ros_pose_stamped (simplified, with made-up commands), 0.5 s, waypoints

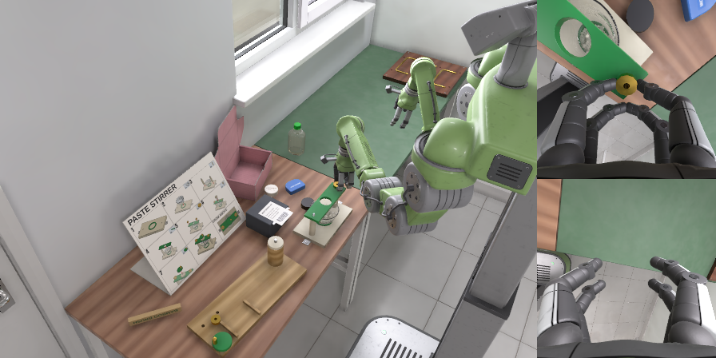R 386 -501 269, 24 -24 -94, 27 -91 30, 66, tips 19 -41 147, 18 41 147, -18 41 147, -18 -41 146. L 448 -181 126, 0 0 -100, 62 -78 0, 21, tips 18 18 145, 18 -19 145, -18 -5 140, -18 5 140. Base. Camera -28 1017 1275, 41 -62 -67, -83 -56 0
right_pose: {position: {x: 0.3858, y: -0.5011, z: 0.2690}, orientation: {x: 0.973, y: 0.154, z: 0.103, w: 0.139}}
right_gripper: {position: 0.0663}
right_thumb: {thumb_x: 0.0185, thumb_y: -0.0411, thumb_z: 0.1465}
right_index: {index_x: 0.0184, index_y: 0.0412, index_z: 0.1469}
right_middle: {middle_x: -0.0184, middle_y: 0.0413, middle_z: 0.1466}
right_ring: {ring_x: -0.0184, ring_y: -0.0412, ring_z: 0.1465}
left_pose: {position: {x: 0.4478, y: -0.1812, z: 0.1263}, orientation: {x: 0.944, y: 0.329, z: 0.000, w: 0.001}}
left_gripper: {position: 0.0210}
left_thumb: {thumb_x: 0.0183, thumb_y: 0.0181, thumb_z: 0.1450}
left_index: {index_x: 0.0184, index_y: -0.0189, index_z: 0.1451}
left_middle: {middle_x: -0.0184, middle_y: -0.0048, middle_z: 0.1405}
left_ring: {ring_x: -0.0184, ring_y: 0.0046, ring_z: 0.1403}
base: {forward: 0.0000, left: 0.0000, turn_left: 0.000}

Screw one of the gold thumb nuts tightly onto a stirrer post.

right_pose: {position: {x: 0.3857, y: -0.5007, z: 0.2692}, orientation: {x: 0.973, y: 0.154, z: 0.103, w: 0.140}}
right_gripper: {position: 0.0661}
right_thumb: {thumb_x: 0.0185, thumb_y: -0.0412, thumb_z: 0.1465}
right_index: {index_x: 0.0184, index_y: 0.0414, index_z: 0.1468}
right_middle: {middle_x: -0.0184, middle_y: 0.0416, middle_z: 0.1467}
right_ring: {ring_x: -0.0184, ring_y: -0.0415, ring_z: 0.1465}
left_pose: {position: {x: 0.4460, y: -0.1608, z: 0.1266}, orientation: {x: 0.967, y: -0.254, z: -0.002, w: 0.000}}
left_gripper: {position: 0.0056}
left_thumb: {thumb_x: 0.0183, thumb_y: -0.0152, thumb_z: 0.1262}
left_index: {index_x: 0.0184, index_y: 0.0270, index_z: 0.1150}
left_middle: {middle_x: -0.0184, middle_y: 0.0254, middle_z: 0.1190}
left_ring: {ring_x: -0.0184, ring_y: -0.0252, ring_z: 0.1196}
